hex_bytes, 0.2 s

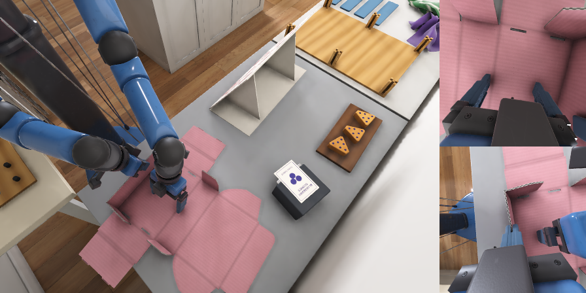R -242 682 293, 21 94 27, 82 -1 -58, 3. L -165 729 199, -18 95 -25, -81 0 58, 93. Base. Camera 748, 0 89 46, 100 0 0

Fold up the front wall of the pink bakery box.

7FF7EC7FF800800800FFF806811801800800800000800800800
